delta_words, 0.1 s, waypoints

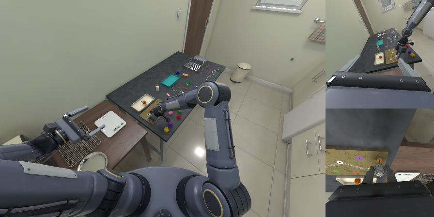R -88 687 477, -44 87 23, -47 0 -88, 33. L -325 423 294, 53 24 82, 70 43 -57, 110. Camera 741, 0 77 64, 100 0 0

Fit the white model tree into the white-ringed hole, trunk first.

R right 1 up 22 away 3 tipleft 1 close 6 L right 0 tipaway 0
